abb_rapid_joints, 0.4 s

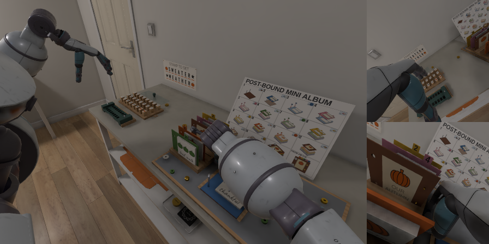R joints 119 43 -90 116 46 -72 80, 756 -54 793, 3 11 -99, 100 4 4, 2, tips 25 41 133, 27 72 135, 9 55 79. L joints 10 77 70 125 89 -98 23, 490 527 1083, 0 0 -100, -100 0 0, 119, tips 21 14 152, 30 -130 154, 6 -130 154. Torso joints 268. Base. Camera 279 -374 1353, 53 65 -55, 76 -65 -3
T_ROB_R: MoveAbsJ [119.1,43.4,-89.8,116.2,46.0,-71.8,79.6], vmax, fine, tool0;
T_ROB_R: g_MoveTo 2.4;
T_ROB_R: Set_thumb [24.9,40.7,132.8];
T_ROB_R: Set_index [27.1,71.7,135.3];
T_ROB_R: Set_middle [8.8,55.2,79.2];
T_ROB_L: MoveAbsJ [9.8,77.2,70.5,124.9,88.9,-98.2,23.0], vmax, fine, tool0;
T_ROB_L: g_MoveTo 119.0;
T_ROB_L: Set_thumb [21.4,13.5,151.9];
T_ROB_L: Set_index [29.9,-129.6,153.6];
T_ROB_L: Set_middle [5.8,-130.1,154.5];
Set_torso [268.4];
Set_base [0.0,0.0,0.0];

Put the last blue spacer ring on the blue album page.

T_ROB_R: MoveAbsJ [118.8,45.4,-89.1,114.6,47.1,-69.6,76.4], vmax, fine, tool0;
T_ROB_R: g_MoveTo 0.0;
T_ROB_R: Set_thumb [25.3,45.8,130.8];
T_ROB_R: Set_index [28.1,65.9,132.3];
T_ROB_R: Set_middle [8.8,55.4,78.8];
Set_base [0.0,-0.1,0.0];
